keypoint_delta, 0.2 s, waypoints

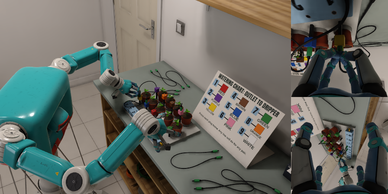R 60 755 796, 29 76 58, -94 12 31, 126, tips 0 -73 123, 72 0 123, 0 72 123, -72 0 123. L -46 901 1275, 73 64 23, -65 55 52, 1, tips 0 5 119, 5 0 118, 0 -9 121, -10 0 121. Base. Camera 1003, 0 59 81, 100 0 0

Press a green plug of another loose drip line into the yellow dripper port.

R501500500t500500500i500500500m500500500r500500500 L502499500500501497495506502t500488492i480500486m500524481r525500481 B500500500
